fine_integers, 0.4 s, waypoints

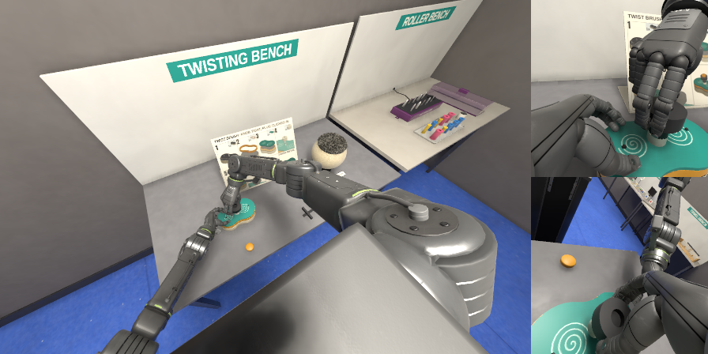R 500 -117 105, 0 0 -100, -52 85 0, 53, tips 12 4 105, 20 71 106, 6 70 106, -8 34 56, -18 33 50. L 501 -65 67, 9 -71 -70, -99 -3 -10, 41, tips 14 -13 105, 20 -67 105, 5 -67 105, -8 -34 56, -17 -33 50. Base. Head -31 52. Camera 115 -39 789, 53 -32 -79, -52 -85 0
49967,-11664,10463,8475,-30229,-59,5344,1238,449,10454,1963,7144,10566,556,6962,10574,-794,3397,5582,-1776,3290,5043,50129,-6534,6732,17775,-18068,8428,4147,1392,-1267,10486,1973,-6655,10545,528,-6694,10549,-818,-3393,5553,-1747,-3264,5010,0,0,0,-5459,9071

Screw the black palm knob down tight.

50246,-11697,10315,3314,-31186,-16,4777,1274,465,10459,1963,6659,10566,557,6369,10579,-792,3380,5490,-1724,3308,5032,50061,-6512,5796,17899,-18105,8347,4391,283,-952,10339,1974,-6684,10542,328,-6494,10549,-806,-3400,5558,-1761,-3257,5057,1,4,2,-5449,9070
